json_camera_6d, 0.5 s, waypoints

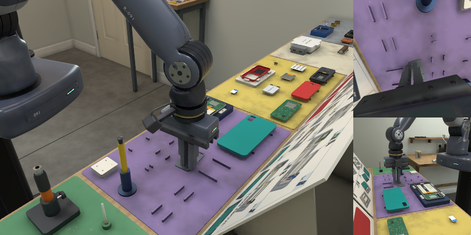R 26 93 643, 2 83 56, -82 -31 49, 9. Base. Camera 449, -1 -83 -55
{"arm": {"position": [0.026, 0.093, 0.643], "rotation": [-0.576, 0.467, -0.670, -0.817, -0.306, 0.489], "gripper": 0.009}, "base": [0.000, 0.000, 0.000]}

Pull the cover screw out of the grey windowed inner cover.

{"arm": {"position": [0.025, 0.097, 0.644], "rotation": [-0.576, 0.467, -0.670, -0.817, -0.307, 0.488], "gripper": 0.009}, "base": [0.000, 0.000, 0.000]}
